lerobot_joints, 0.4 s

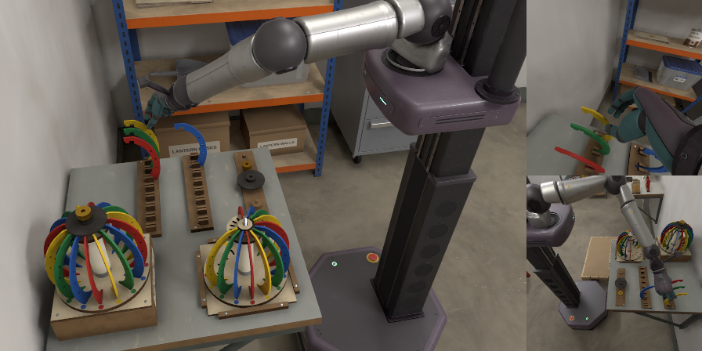R joints -17 88 -49 76 12 6 109, 676 -240 167, 50 -7 -87, -4 -100 6, 18, tips 15 31 125, 24 64 125, 6 63 125, -10 40 66, -22 39 59. Torso joints 921. Base. Camera 593 923 991, -15 -72 -67, -98 19 1
{"j1.pos": -17.3, "j2.pos": 87.7, "j3.pos": -49.4, "j4.pos": 75.7, "j5.pos": 12.2, "j6.pos": 6.5, "j7.pos": 109.4, "grip.pos": 19, "thumb_x.pos": 14.6, "thumb_y.pos": 30.6, "thumb_z.pos": 124.7, "index_x.pos": 23.6, "index_y.pos": 63.7, "index_z.pos": 125.2, "middle_x.pos": 6.1, "middle_y.pos": 63.4, "middle_z.pos": 125.4, "ring_x.pos": -9.6, "ring_y.pos": 40.4, "ring_z.pos": 65.7, "little_x.pos": -21.5, "little_y.pos": 39.3, "little_z.pos": 59.1, "t1.pos": 921.3, "forward.pos": 0.0, "left.pos": 0.0, "turn_left.pos": 0.0}

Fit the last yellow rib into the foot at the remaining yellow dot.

{"j1.pos": -17.2, "j2.pos": 89.4, "j3.pos": -49.9, "j4.pos": 74.3, "j5.pos": 12.8, "j6.pos": 6.7, "j7.pos": 110.1, "grip.pos": 19, "thumb_x.pos": 14.6, "thumb_y.pos": 30.6, "thumb_z.pos": 124.8, "index_x.pos": 23.7, "index_y.pos": 64.1, "index_z.pos": 125.3, "middle_x.pos": 6.0, "middle_y.pos": 64.1, "middle_z.pos": 125.4, "ring_x.pos": -9.6, "ring_y.pos": 40.0, "ring_z.pos": 65.1, "little_x.pos": -21.2, "little_y.pos": 39.3, "little_z.pos": 58.6, "t1.pos": 921.3, "forward.pos": 0.0, "left.pos": 0.0, "turn_left.pos": 0.0}
